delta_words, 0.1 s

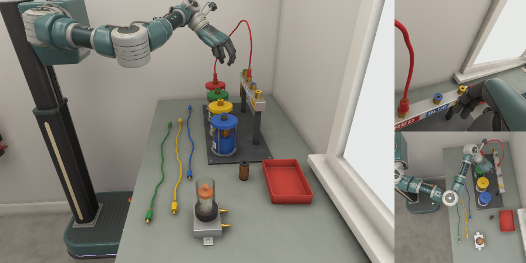R 94 264 986, 28 95 10, 64 -10 -77, 29, tips 15 25 124, 24 69 125, 6 69 125, -10 41 65, -22 39 59. Base. Camera 1356, -2 49 87, 100 5 0

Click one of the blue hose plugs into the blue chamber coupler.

R left 48 down 1 near 29 tipnear 3 ccw 6 tipleft 2 open 1t500500500i500500500m500500500r500499501l500500499 B500500500
